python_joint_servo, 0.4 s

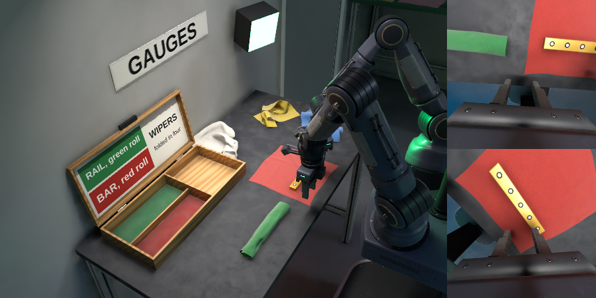R joints -26 42 -7 110 -23 38 -19, 412 -69 65, 0 0 -100, 85 -52 0, 42. L joints -24 32 -7 122 -27 36 42, 359 110 81, 0 0 -100, -1 -100 0, 42. Torso joints 492. Base. Camera -31 1070 1068, 48 -63 -62, -82 -56 -7
right.servo_j([-0.461, 0.728, -0.126, 1.915, -0.395, 0.665, -0.332])
right.gripper.move(0.042)
left.servo_j([-0.421, 0.555, -0.114, 2.135, -0.478, 0.624, 0.726])
left.gripper.move(0.042)
torso.move(0.492)
base.move(0.000, 0.000, 0.000)

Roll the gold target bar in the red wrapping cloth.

right.servo_j([-0.507, 0.687, -0.214, 1.987, -0.342, 0.621, -0.118])
left.servo_j([-0.437, 0.581, -0.113, 2.124, -0.477, 0.615, 0.745])
